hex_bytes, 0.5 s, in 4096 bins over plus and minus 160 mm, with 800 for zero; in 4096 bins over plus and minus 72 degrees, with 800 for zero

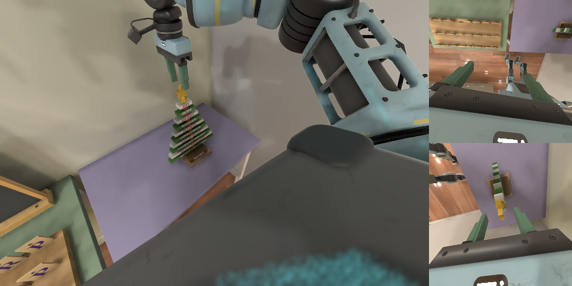R -113 229 445, 0 100 0, -67 0 75, 57. L -448 3 -20, 0 100 0, 84 0 55, 110. Base. Head -33 50. Camera 613, 0 77 64, 100 0 0

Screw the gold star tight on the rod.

8847595F87FD8028024A4800800800800800800000800800800800800
